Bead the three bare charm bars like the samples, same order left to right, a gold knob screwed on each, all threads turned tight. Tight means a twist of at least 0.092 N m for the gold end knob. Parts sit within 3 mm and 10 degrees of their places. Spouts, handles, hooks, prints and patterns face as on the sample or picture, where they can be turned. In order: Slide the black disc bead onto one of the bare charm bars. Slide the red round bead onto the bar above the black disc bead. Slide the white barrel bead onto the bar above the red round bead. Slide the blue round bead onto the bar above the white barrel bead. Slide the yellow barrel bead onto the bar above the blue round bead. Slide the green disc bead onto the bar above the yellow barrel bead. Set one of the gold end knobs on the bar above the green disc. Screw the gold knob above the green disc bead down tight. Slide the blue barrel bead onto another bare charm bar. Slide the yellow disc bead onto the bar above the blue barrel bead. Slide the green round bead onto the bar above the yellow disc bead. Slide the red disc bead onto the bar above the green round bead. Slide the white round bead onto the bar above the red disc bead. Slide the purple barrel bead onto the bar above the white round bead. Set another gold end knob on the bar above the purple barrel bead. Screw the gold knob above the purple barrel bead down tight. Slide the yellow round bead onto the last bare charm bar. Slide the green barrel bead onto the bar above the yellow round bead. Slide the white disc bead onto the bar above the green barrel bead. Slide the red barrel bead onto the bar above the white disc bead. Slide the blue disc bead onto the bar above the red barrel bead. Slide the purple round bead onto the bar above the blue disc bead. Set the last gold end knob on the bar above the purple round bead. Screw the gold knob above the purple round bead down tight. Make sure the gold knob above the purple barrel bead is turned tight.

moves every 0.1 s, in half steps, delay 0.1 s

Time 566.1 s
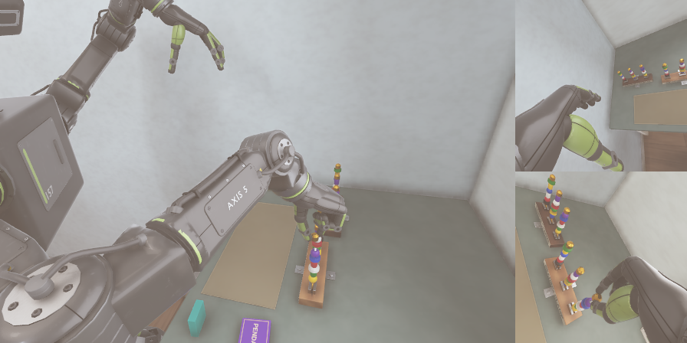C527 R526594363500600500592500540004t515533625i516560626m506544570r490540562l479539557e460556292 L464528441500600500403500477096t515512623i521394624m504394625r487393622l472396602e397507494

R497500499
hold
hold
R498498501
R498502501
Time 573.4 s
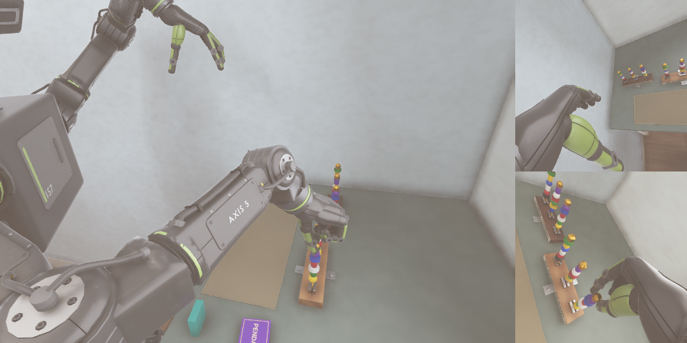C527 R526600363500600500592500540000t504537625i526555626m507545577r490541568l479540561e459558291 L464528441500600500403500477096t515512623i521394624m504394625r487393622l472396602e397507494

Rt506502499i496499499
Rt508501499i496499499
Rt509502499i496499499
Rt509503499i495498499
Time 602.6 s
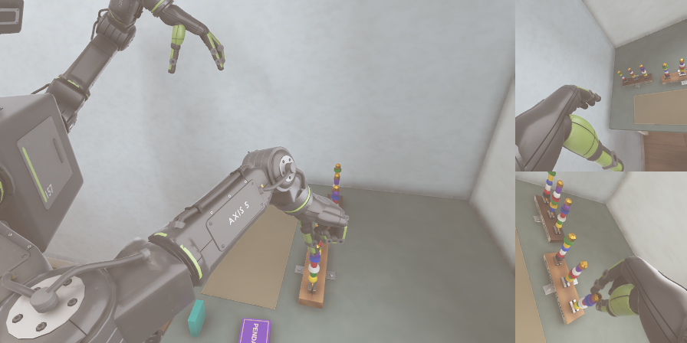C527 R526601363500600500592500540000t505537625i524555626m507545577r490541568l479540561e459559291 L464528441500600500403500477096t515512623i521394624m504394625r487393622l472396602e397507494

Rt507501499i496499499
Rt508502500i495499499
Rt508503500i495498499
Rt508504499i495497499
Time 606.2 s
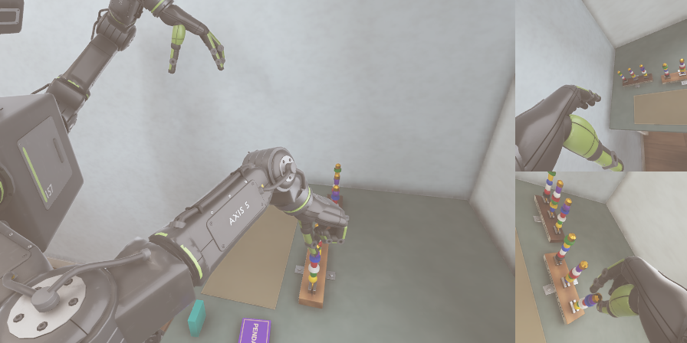C527 R526601363500600500592500540000t504538625i526554626m507545577r490541568l479540561e459559291 L464528441500600500403500477096t515512623i521394624m504394625r487393622l472396602e397507494

Rt505502500i497498499
Rt506502499i497499499
Rt507501499i497499499
Rt508502499i496499499
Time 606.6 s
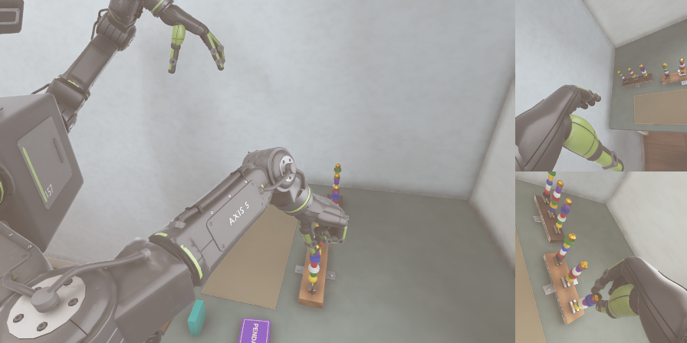C527 R526601363500600500592500540000t506536625i523556626m507545577r490541568l479540561e459559291 L464528441500600500403500477096t515512623i521394624m504394625r487393622l472396602e397507494

Rt508502499i495499499
Rt509503499i495498499
Rt508504499i496497499
Rt507505499
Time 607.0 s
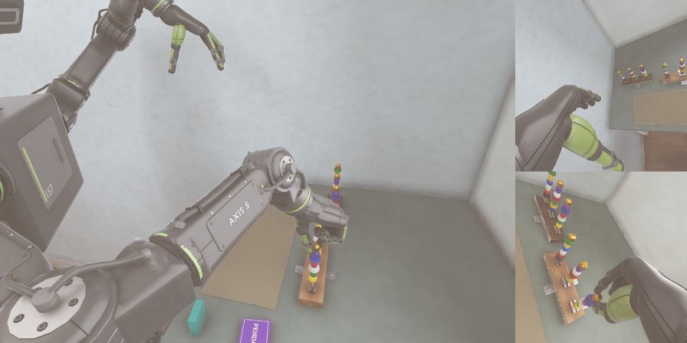C527 R526601363500600500592500540004t513533625i517559626m507545577r490541568l479540561e459559291 L464528442500600500403500477096t515512623i521394624m504394625r487393622l472396602e397507494

Rt504499500i498501500
Rt502496500i498504500
Rt501496500i499505500
Rt496497500i503503500
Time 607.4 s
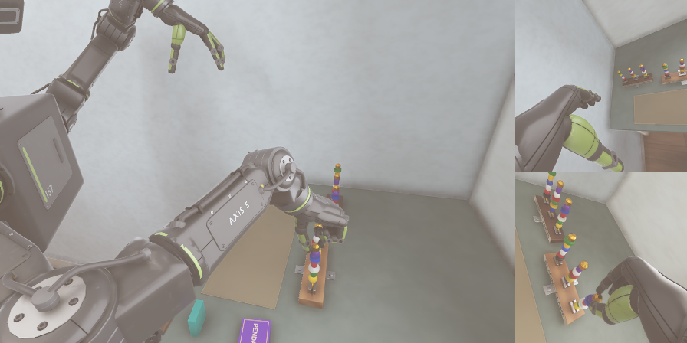C527 R526601363500600500592500540009t516530625i515563626m507545577r490541568l479540561e459559291 L464528441500600500403500477096t515512623i521394624m504394625r487393622l472396602e397507494

Rt491501500i509500500
Rt487505500i512496500
Rt489507500i510494500
Rt495507499i504494499
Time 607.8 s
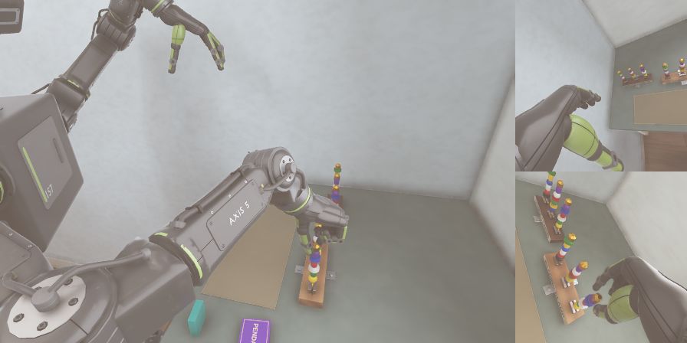C527 R526601363500600500592500540005t503532625i527561626m507545577r490541568l479540561e459559291 L464528442500600500403500477096t515512623i521394624m504394625r487393622l472396602e397507494

Rt502507499i499494499
Rt505506500i496494499
Rt506504500
Rt505503500
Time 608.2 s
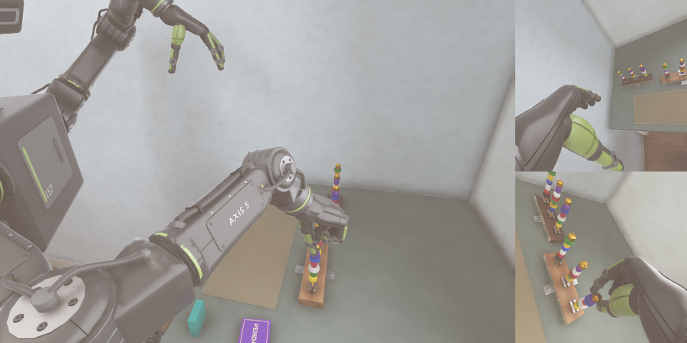C527 R526601363500600500592500540000t504538625i526555626m507545577r490541568l479540561e459559291 L464528441500600500403500477096t515512623i521394624m504394625r487393622l472396602e397507494

Rt505502499i497498499
Rt506501500i496499499
Rt508501500i496499499
Rt509501500i496499499
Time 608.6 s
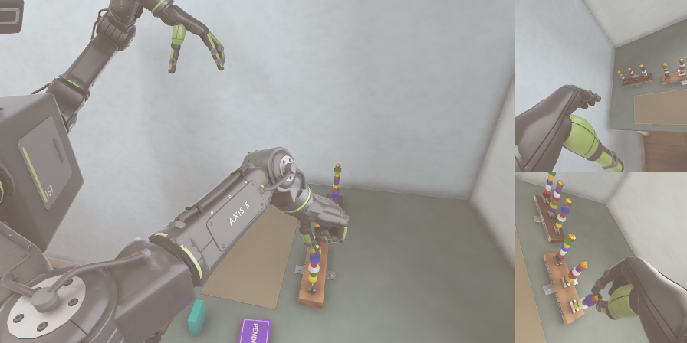C527 R526601363500600500592500540000t506536625i522557626m507545577r490541568l479540561e459559291 L464528441500600500403500477096t515512623i521394624m504394625r487393622l472396602e397507494

Rt509502499i495498499
Rt509504499i495498499
hold
R497498499t504500500i498501500
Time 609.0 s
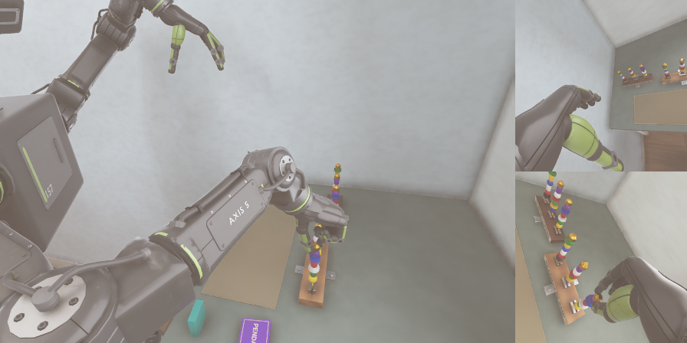C527 R526601364500600500592500540005t514533625i516559626m507545577r490541568l479540561e459559291 L464528442500600500403500477096t515512623i521394624m504394625r487393622l472396602e397507494

Rt503498500i499503500
Rt502496500i499505500
Rt499496500i501504500
Rt493499500i506501500
